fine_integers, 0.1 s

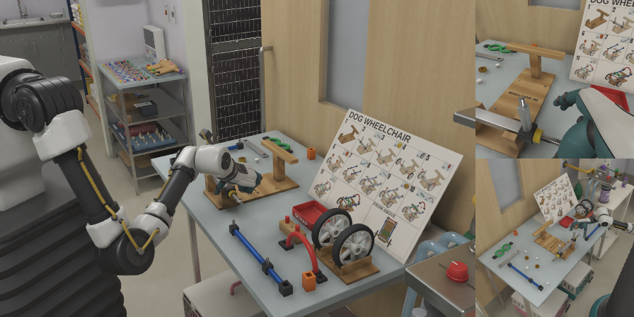R 471 -282 105, 27 46 -85, 86 -51 -1, 96, tips 15 -10 123, 24 103 125, 6 105 125, -10 40 66, -21 39 59. Base. Camera -471 -965 734, 74 53 -42, 56 -83 -5
47103,-28174,10515,-24204,-13711,-6872,9600,1508,-966,12341,2388,10333,12486,611,10508,12491,-1016,4008,6617,-2124,3942,5924,0,0,0

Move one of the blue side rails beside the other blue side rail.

44667,-30824,9875,-25002,-14158,-5459,7094,1508,634,12441,2388,8933,12486,611,9208,12491,-1023,3998,6615,-2154,3942,5862,-5,1,-5
